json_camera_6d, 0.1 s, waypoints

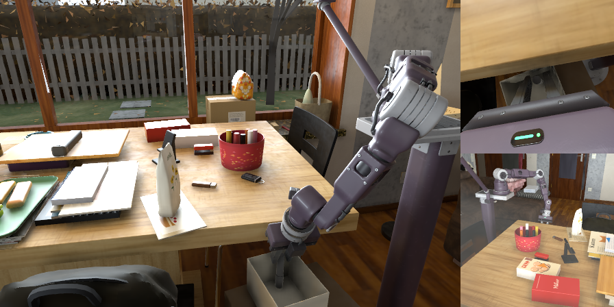R 132 266 805, -9 67 74, 98 -8 19, 28. Camera 1211, -1 -93 -37
{"arm": {"position": [0.132, 0.266, 0.805], "rotation": [-0.188, -0.741, 0.644, 0.978, -0.083, 0.190], "gripper": 0.028}}

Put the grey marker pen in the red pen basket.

{"arm": {"position": [0.133, 0.266, 0.805], "rotation": [-0.189, -0.741, 0.645, 0.978, -0.082, 0.191], "gripper": 0.000}}
